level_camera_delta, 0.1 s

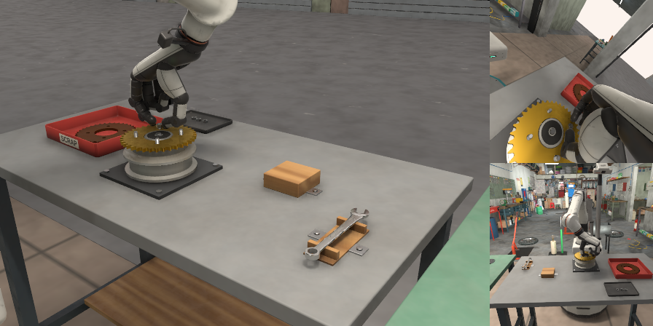R -182 327 966, 0 100 -1, -83 0 56, 8, tips 24 46 154, 25 88 156, 9 62 105, -14 57 94, -30 55 84. Base. Camera 409, -1 39 92, 100 1 0

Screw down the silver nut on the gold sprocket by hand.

R500501500500500500497t500504500i501496500m500501500r500500500l500500500 B500500500
